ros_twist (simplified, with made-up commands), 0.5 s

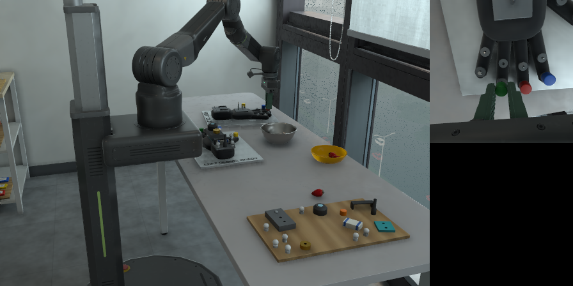R 615 420 66, 0 -1 -100, 13 99 -1, 17. Base. Camera -165 -1411 637, 26 90 -35, 96 -28 0

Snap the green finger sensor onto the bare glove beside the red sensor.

twist: {linear: {x: 0.000, y: -0.001, z: -0.044}, angular: {x: 0.02, y: -0.01, z: -0.02}}
gripper: {position: 0.000}
cmd_vel: {linear: {x: 0.000, y: 0.000}, angular: {z: 0.000}}
